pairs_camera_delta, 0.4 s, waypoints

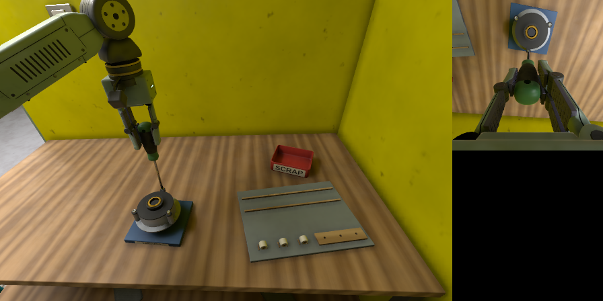R -187 -30 511, 6 81 59, -100 7 0, 31. Base. Camera 511, -6 -81 -58

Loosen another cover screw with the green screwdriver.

position x=-3 y=+2 z=+3 rotation rx=-3.2 ry=-43.5 rz=-32.2 grip=-9 | base forward=+0 left=+0 turn_left=+0.0
